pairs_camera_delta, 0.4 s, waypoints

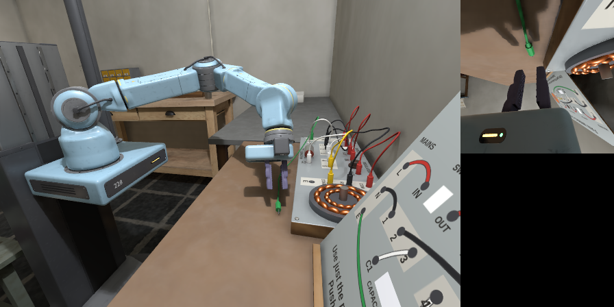R 114 67 500, 2 98 -21, 99 -4 -9, 21. Base. Camera 304, -7 -93 -35

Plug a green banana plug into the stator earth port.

position x=+2 y=+40 z=+12 rotation rx=+0.3 ry=+4.3 rz=+1.7 | base forward=+0 left=+0 turn_left=+0.0
